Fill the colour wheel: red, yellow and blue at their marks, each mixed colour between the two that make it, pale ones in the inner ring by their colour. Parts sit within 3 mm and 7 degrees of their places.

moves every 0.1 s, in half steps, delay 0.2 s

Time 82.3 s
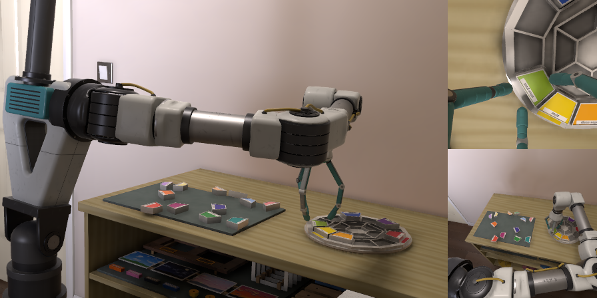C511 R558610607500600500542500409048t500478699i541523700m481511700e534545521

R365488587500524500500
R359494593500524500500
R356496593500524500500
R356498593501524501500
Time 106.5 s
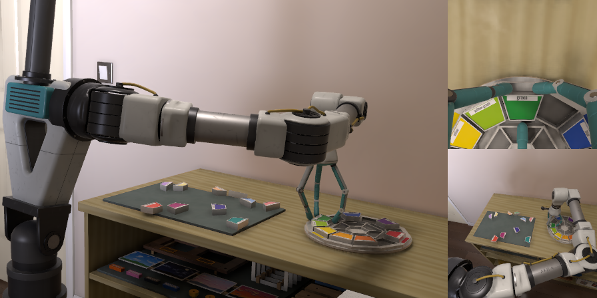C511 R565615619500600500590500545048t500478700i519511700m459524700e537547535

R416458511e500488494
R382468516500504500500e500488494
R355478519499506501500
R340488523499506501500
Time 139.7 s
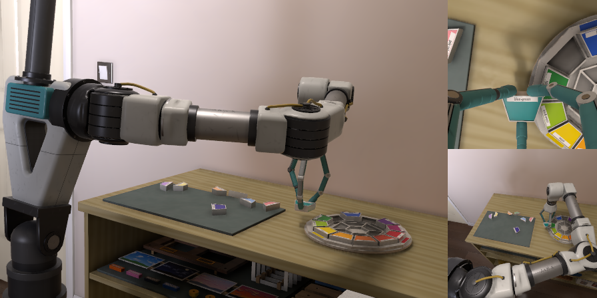C511 R558606622500600500567500426034t500484700i512507700m463520700e537545536

R570506527500408497500
R559510524500422497500
R545510518500438500500
R527508511500460500500
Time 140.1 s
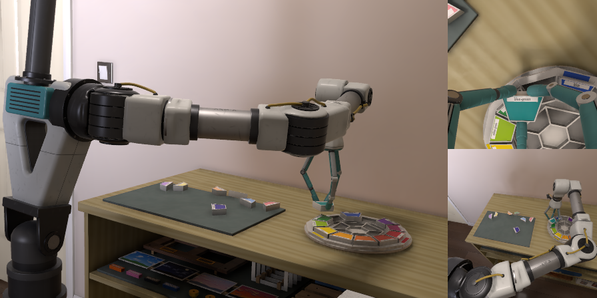C511 R571607627500600500596500471034t500484700i512507700m463520700e538545544

R514506506500478500500
R504502502500490497500
hold
hold
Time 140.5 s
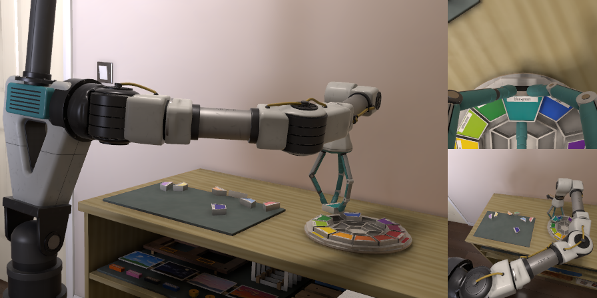C511 R576609629499600500600501493034t500484700i512507700m463520700e538545548

hold
R496504498
R494512500
R496522498
R496526498
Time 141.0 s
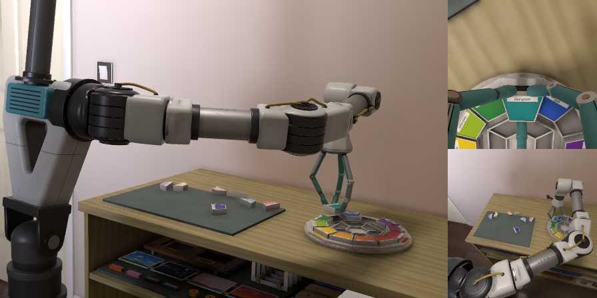C511 R576610629500600500600500494034t500484700i512507700m463520700e538545548

R496526498
R496520498
hold
hold
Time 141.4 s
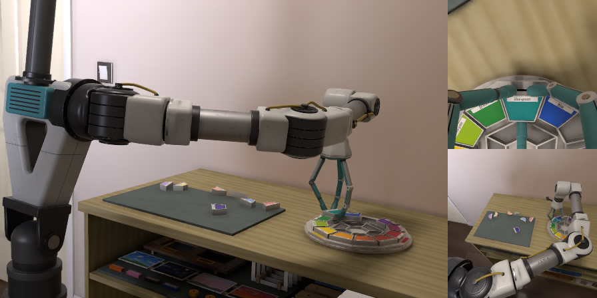C511 R576614629500600500600500494034t500484700i512507700m463520700e538547548

hold
hold
Rt500495500i505503500m495503500
Rt500496499i504502499m492505500
Ri504502499m491505500
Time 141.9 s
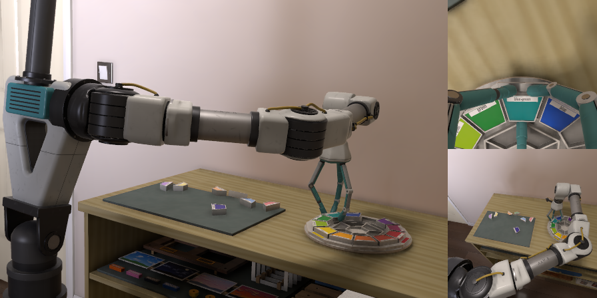C511 R576616629500600500600500494035t500484700i512507700m463520700e538547548

R497498500t500496500i504502500m497502500
Rt500497500m502499499
Rm504499499
hold
